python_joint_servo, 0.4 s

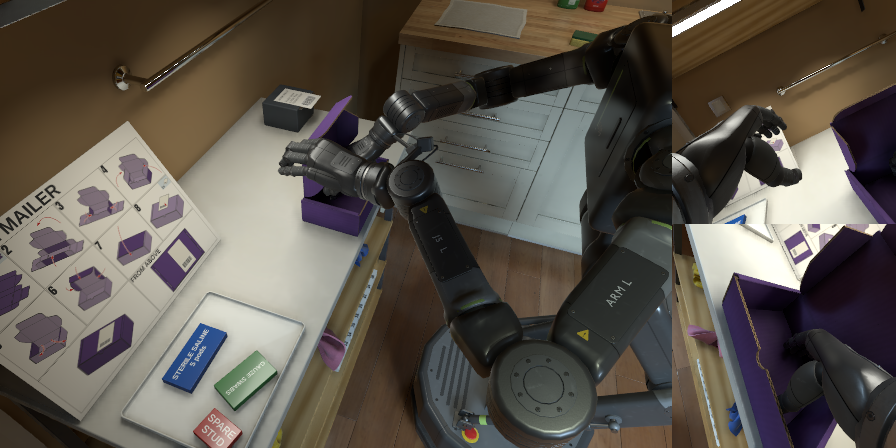R joints 53 24 -64 91 39 -62 18, 524 -28 836, 6 -6 -100, 76 65 1, 92, tips 19 -6 123, 21 102 125, 4 101 125, -13 103 121, -27 100 104. L joints 53 62 -58 123 11 -45 78, 538 195 1044, 59 -29 -75, -78 3 -62, 68, tips 15 -5 124, 21 -88 125, 4 -88 125, -12 -89 122, -28 -90 109. Torso joints 309. Base. Camera 290 770 1539, 23 -67 -70, -94 -35 2
right.servo_j([0.924, 0.421, -1.118, 1.596, 0.689, -1.087, 0.313])
right.gripper.move(0.092)
right.move_thumb(0.019, -0.006, 0.123)
right.move_index(0.021, 0.102, 0.125)
right.move_middle(0.004, 0.101, 0.125)
right.move_ring(-0.013, 0.103, 0.121)
right.move_little(-0.027, 0.100, 0.104)
left.servo_j([0.933, 1.083, -1.013, 2.150, 0.187, -0.781, 1.362])
left.gripper.move(0.068)
left.move_thumb(0.015, -0.005, 0.124)
left.move_index(0.021, -0.088, 0.125)
left.move_middle(0.004, -0.088, 0.125)
left.move_ring(-0.012, -0.089, 0.122)
left.move_little(-0.028, -0.090, 0.109)
torso.move(0.309)
base.move(0.000, 0.000, 0.000)

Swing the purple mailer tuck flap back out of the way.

right.servo_j([0.965, 0.425, -1.122, 1.529, 0.826, -1.037, 0.126])
right.gripper.move(0.091)
right.move_thumb(0.017, -0.004, 0.123)
right.move_middle(0.003, 0.103, 0.125)
right.move_ring(-0.013, 0.102, 0.121)
right.move_little(-0.028, 0.103, 0.103)
left.servo_j([1.196, 1.178, -1.142, 1.815, 0.895, -0.726, 0.797])
left.move_thumb(0.015, -0.006, 0.124)
left.move_little(-0.029, -0.091, 0.109)
